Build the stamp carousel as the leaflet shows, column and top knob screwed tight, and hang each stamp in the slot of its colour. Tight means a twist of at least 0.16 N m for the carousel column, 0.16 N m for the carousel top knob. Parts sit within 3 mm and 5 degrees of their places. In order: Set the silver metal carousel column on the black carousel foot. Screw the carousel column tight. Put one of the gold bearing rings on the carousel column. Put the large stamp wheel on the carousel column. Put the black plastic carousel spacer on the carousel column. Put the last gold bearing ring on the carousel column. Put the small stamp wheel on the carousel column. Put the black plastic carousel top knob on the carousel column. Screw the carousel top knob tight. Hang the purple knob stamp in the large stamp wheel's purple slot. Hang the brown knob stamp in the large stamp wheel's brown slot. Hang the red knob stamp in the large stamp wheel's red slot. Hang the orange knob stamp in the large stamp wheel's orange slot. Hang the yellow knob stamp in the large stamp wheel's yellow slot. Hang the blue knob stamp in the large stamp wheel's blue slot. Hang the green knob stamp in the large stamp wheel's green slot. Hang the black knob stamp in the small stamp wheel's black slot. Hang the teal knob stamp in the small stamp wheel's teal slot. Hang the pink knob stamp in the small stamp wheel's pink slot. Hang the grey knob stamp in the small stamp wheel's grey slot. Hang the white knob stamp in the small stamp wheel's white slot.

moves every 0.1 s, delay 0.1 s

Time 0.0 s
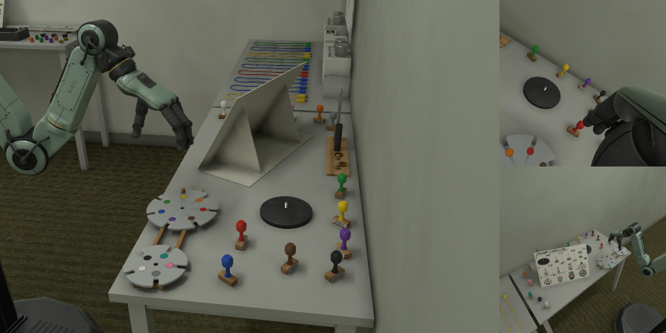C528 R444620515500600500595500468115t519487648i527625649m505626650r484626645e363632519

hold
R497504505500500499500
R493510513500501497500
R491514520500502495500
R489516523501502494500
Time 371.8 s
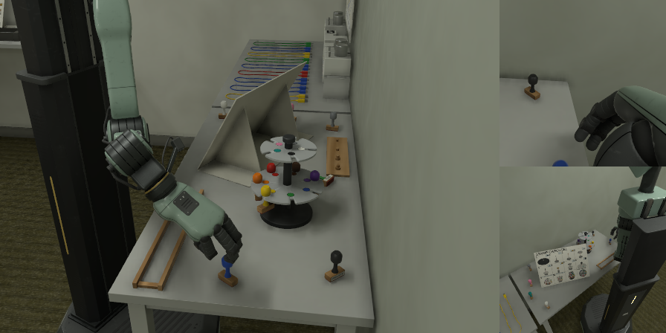C528 R480652452521594527578500437054t519520649i531593650m508593650r487548580e420628530

R504511503t500504500i500495500m500495500
R508523508t500508500i500492500m500492500
R509525508t500510500i500490500m500490500
R508520506t500511500i500489500m500489500
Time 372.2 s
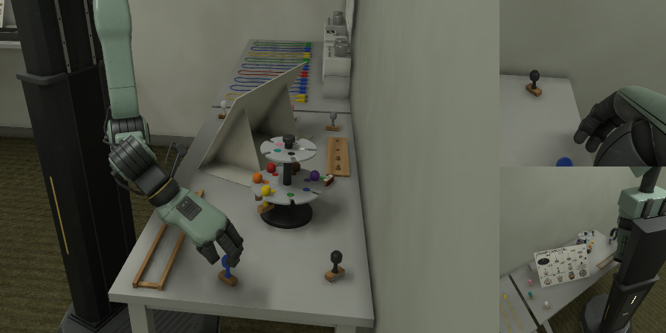C528 R482658453521594527578501437046t519523649i531588650m508588650r487548580e420628533

R505514504t500511500i500489500m500489500
R503508502t500511500i500494500m500489500
Rt500506500i500494500m500494500
Rt500500499i500498499m500499499
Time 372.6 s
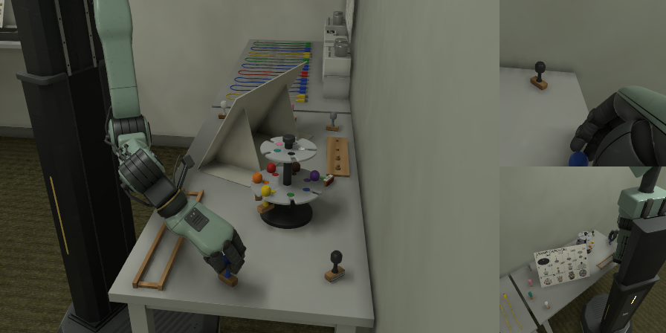C528 R484664455521594527578500437020t519536649i531576650m508575650r487548580e420629535

Rt500503498i500496498m500498498r500500499
Rt501508497i499496498m500497498r500500496
Rt501508498i499497499
Rr500500496
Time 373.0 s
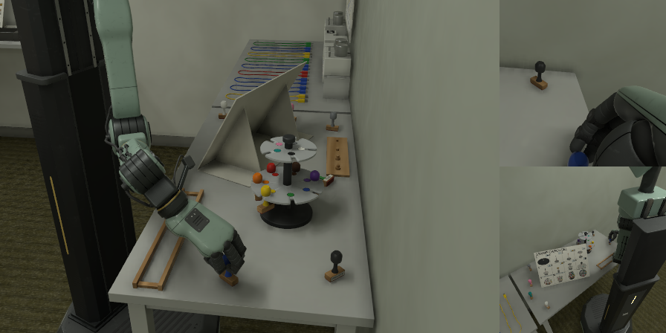C528 R484664455521594527578500437018t519536648i531574649m508574649r487548579e420629535

R500498500t501506499r500500497
R500494500r500500497
R500486500r500500497
R500477500r500501497
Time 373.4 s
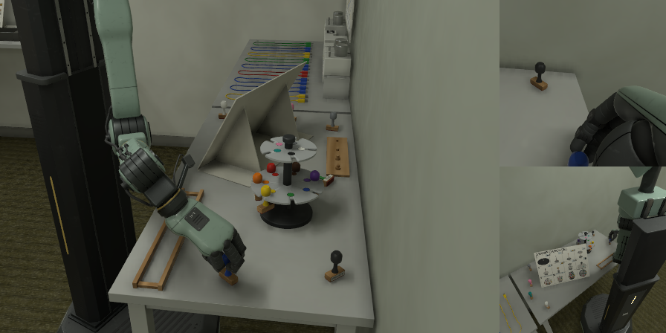C528 R484663455521594527578500437017t520537648i530574650m508573649r487549574e420629535

R500471500
R500469500t500507498r500501497
R500478500t500508498i500496499
Rt500509498m500496499r500501498
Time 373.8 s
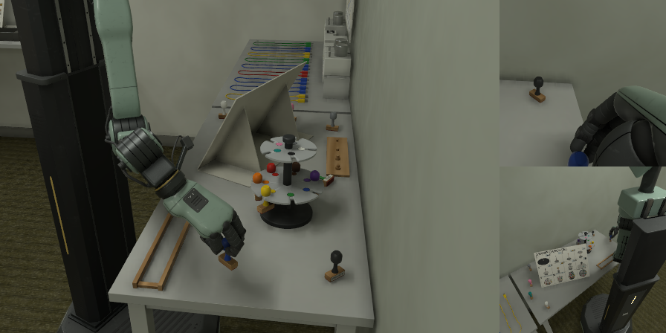C528 R484653455521594526578500437017t520537648i530574650m508573649r487549571e421628532

R500499500t500507498m500497499r500501498
Rt500505499i499497500r500502499
R501500500
R511500507500494500500
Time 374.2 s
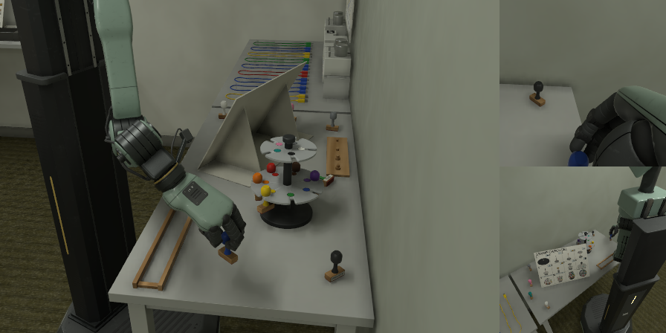C528 R484649455521594527578500437017t519537648i531574650m508574650r487551568e421628532

R524499516500487500500
R536499523500480500500
R545499529500475499500t501507498i500497499
R549498532500473499500t501508498i500496499
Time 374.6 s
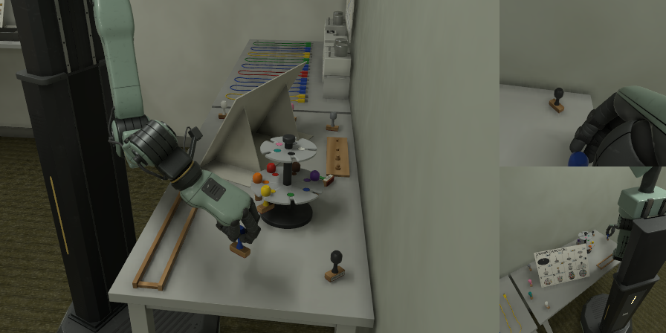C528 R494649461516594530588500452017t519537648i530574650m508573650r487552568e425627529

R550498532500473500500t501509498
R550498532501473500500m499496499
R551498533501473499500t500510497i499494498m499495498
R551498533500473499500t500509498
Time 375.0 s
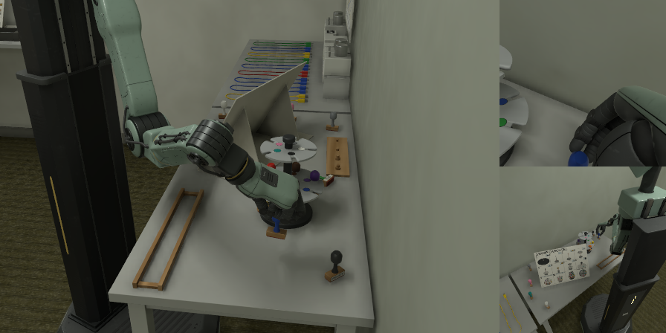C528 R515649476502594534600501492017t520538648i531574650m508574650r487552568e437622522

R550498533500473499500
R546499532501475499500
R539500530501478499500
R525504525500484499500
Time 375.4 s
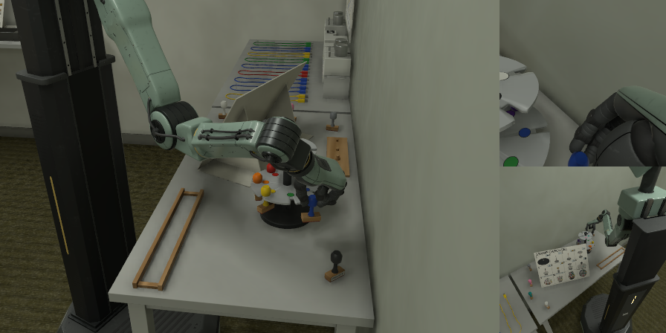C528 R535648491488594533595500532016t519537648i531573650m508573649r487552568e455613516

R511507519500491499500
R502506511500497499500
Rt501508498i499496499m500496499r500500499
Rt501507498i499497499m500497499
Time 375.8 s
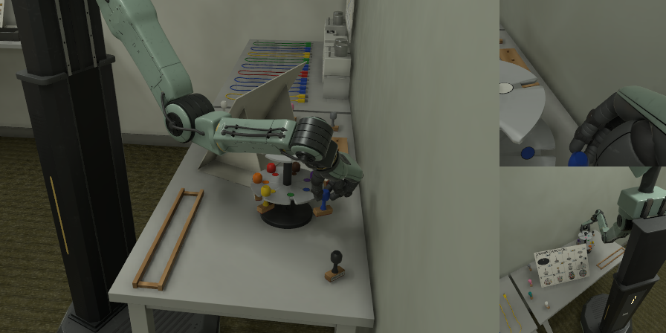C528 R542651499484594530588500547016t519537648i531573650m508573649r487552568e461610517

hold
Ri499496499r500500501
R505500505
R510499510500502500500
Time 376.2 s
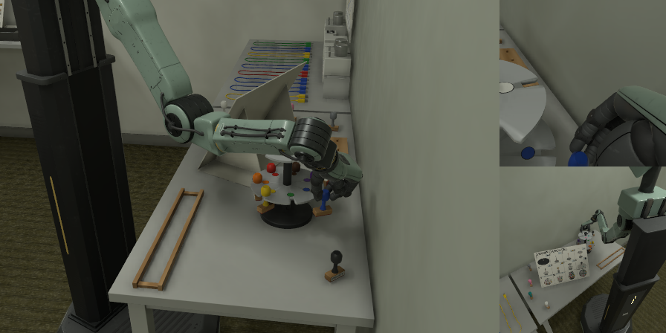C528 R542651499484594531588500547017t519537648i531573650m508573650r487552567e461610517

R511499511
R508501510500502500500
R505501507
hold
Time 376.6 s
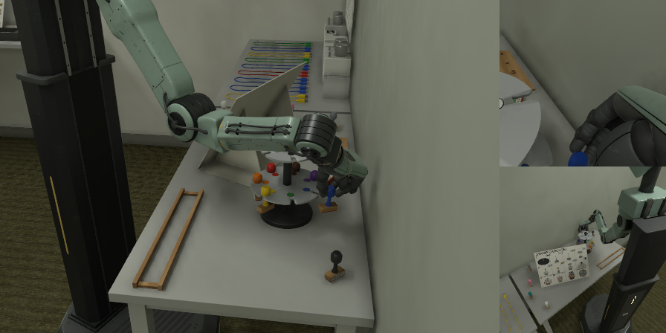C528 R546650503485594531589500545017t519537648i531573650m508573650r487552568e462610520

hold
R493501504
R486501509
R485501510
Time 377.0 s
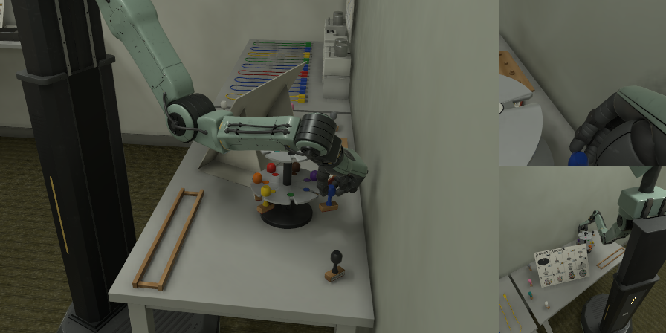C528 R546651505485594531590500544017t519537648i531573650m508573650r487552568e461612521

R487501508
R490501507
R491500506t500507499
R493501505
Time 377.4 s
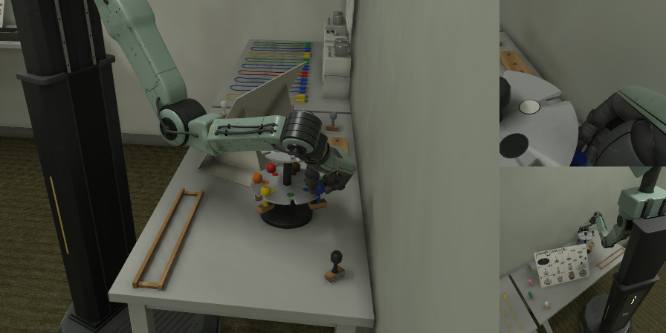C528 R540651509485594531590499544017t519537648i531573650m508573650r487552568e456616524

R494501503500499500500
R495500499500495500500
R495500495500492500500
R494500492500498501500
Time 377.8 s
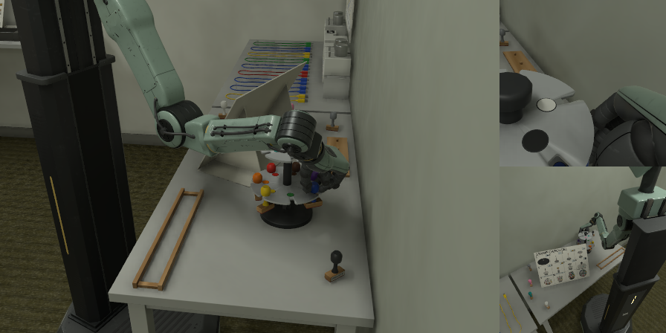C528 R537652510484594530588499547017t519537649i531573650m508573650r487552568e455617525

R492500491500506501500
R491500492500510500500
R491500494500511500500
R495501497500507500500
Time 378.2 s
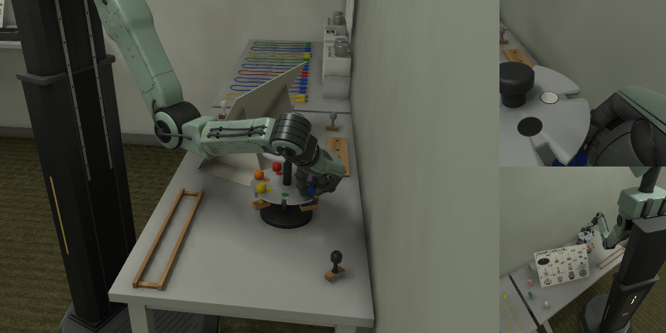C528 R534652506486594531590500543017t519537649i531573650m508573650r487552568e452618525

R499502499500503500500
Rt500507498
hold
hold
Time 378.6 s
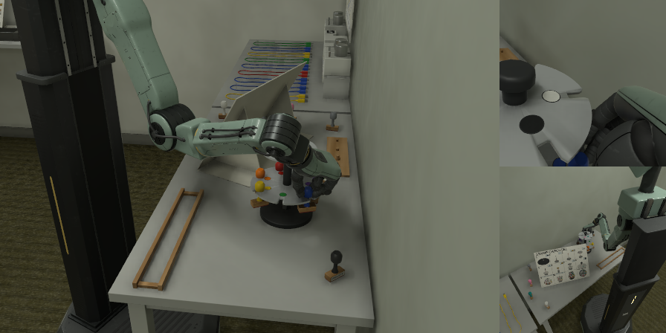C528 R533652505488594532593500536017t519537649i531573650m508573649r487552568e450619526

Rt500504499i500498499m500499500
Rt500500501i500500501m500500501
Rt500499500i500501500m500501500
hold
Rt500499499i500501499m500502499
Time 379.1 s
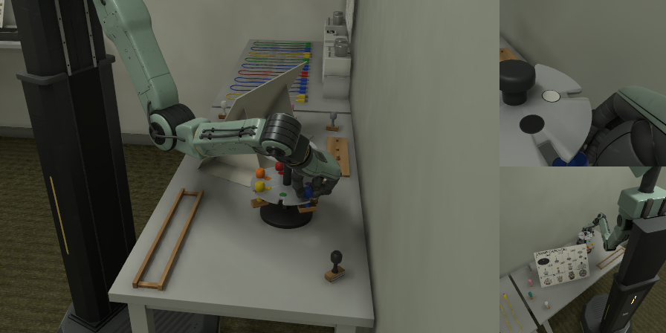C528 R533652505488594532593500536019t519536650i531574651m508573650r487552568e450619526

Ri500502500m500502500
Rt500495500i500506500m500506501
Rt500493500i500508500m500511501r500498505
Rt500491500i500510500m500516501r500497508
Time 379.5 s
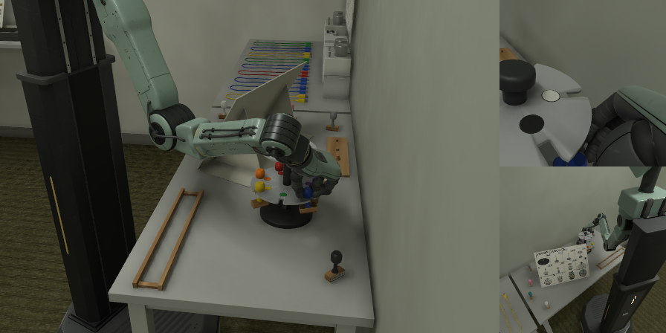C528 R533652505488594532593500536021t519535649i531576650m508575649r487552568e450619526

Rm501514500r500497508
Rm501507500r500499506
Rt501499500m500498500r500500504
R500500500m500495500
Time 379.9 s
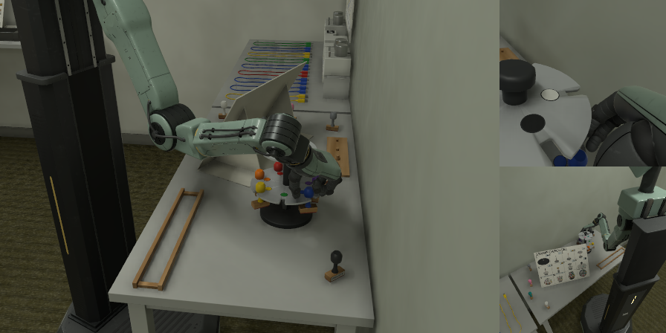C528 R533652505488594532593500536044t519526649i531587650m508592650r487548577e450619526

Rr500500501
R501497499
R502492497
R504487494
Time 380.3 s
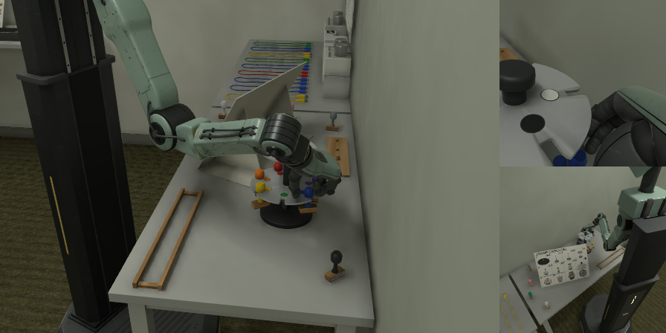C528 R533652505488594532593500536042t520525649i531587650m508587650r487549579e450619526

R506484490500500499500
R507486488500500496500
R507494489499500490500
R505500493499500489500
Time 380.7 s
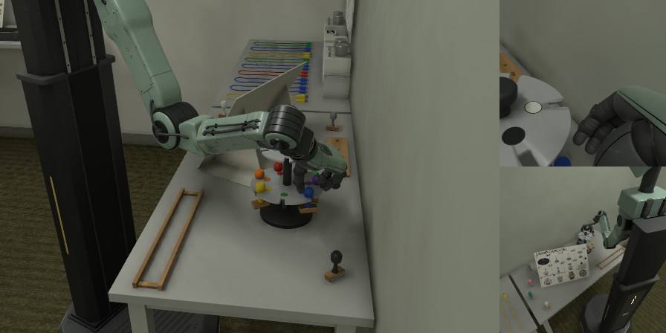C528 R535646501490594532593497536042t520525649i531587650m508587650r487549579e452617522

R502501497
hold
hold
hold
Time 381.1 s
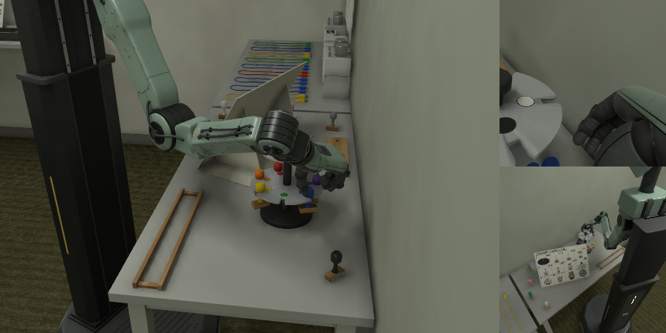C528 R537646499499595531592489536042t520525649i531587650m508587650r487549579e450618522

hold
Rt500499500i500502500m500499500
Rt500491502i498511502m499490496
Rt499478502i495523502m498474475
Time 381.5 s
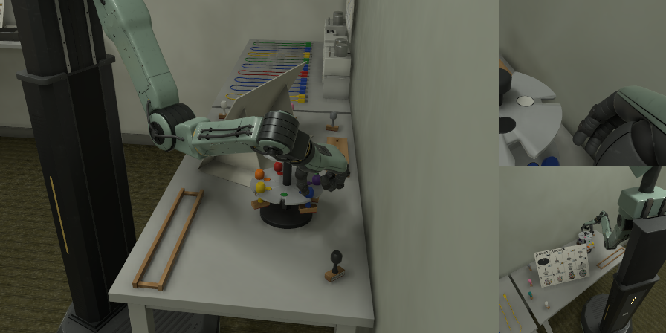C528 R537646499499595531592489536042t520525649i531587650m508587650r487549579e450618522

Rt500470500i494531499m499467452
Rt500472497i493525497m501478452
Ri493515496
Rm501500486
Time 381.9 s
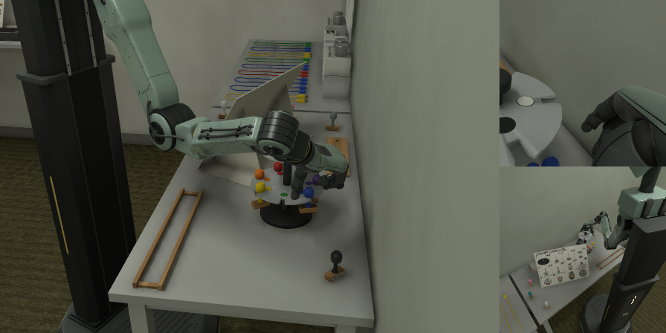C528 R537646499499595531592489536072t519495650i524619650m507552604r487549579e450618522

hold
hold
R505495506499496497500t500503501i500491502
R510490512498492493500t500506501i500488502
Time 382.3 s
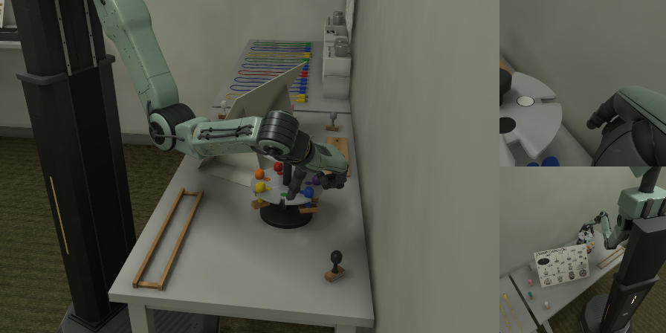C528 R537646499499595531592489536082t519487648i520625648m508552590r487549579e450618522

R514485517498489490500t500509501i500486501
R517481521499487488500t500510500i500489500
R520478524500484486500t500511500i500490500
R522476527501482485500t500511500i500490500
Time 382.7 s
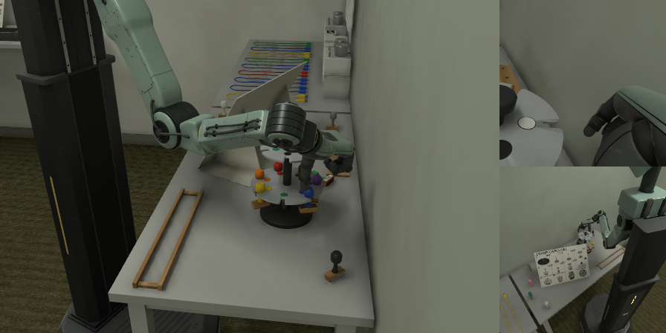C528 R543640506508595529583477551064t519497649i520609650m508552590r487549579e453617523

R523477530502482484500t500511500i500489500
R522482532502483485500t500511500i500489500
R516493536499486489500t500510500i500490500
R509504540496490493500t500510500i500495500
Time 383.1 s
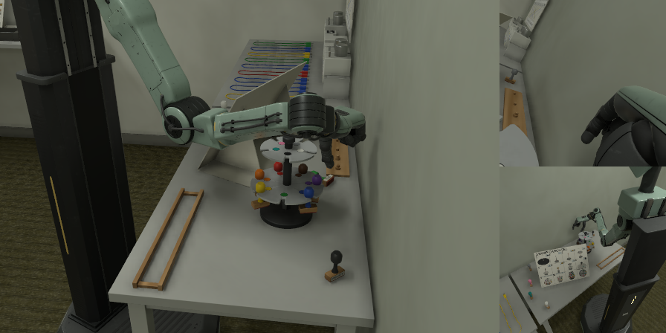C528 R554630520521591535559460570044t519511649i520596650m508552590r487549579e460613523

R502516541493495498500t500509500i500496500
R496524538491499501500i501491499m500500499r500500499
R492528536490501503500t500499500i499498500r500500501
R492529535489502504500t501500500i499501500r500500501
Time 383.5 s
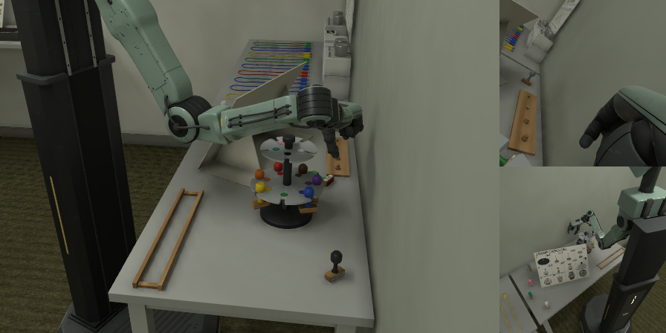C528 R555634535523593529550463579030t519521649i520589650m508552590r487549579e459617533

R492530535489503504500t500502500m500500501
R492530535489503503500
R492529535490502503500t500502500
R492527533490502503500
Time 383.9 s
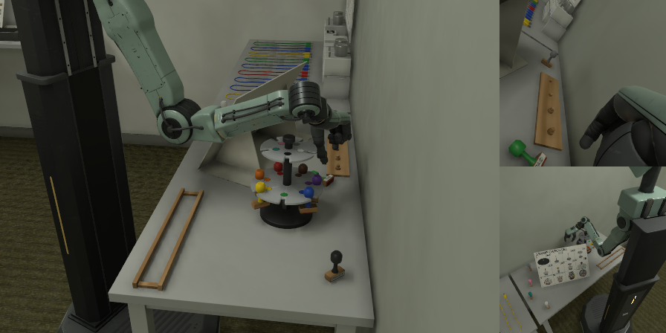C528 R551650552517598510555482582028t519523649i519589650m508552590r487549580e451623545

R493524528491502503500
R494520523493502503500
R496515518495501502500
R497511513496501501500
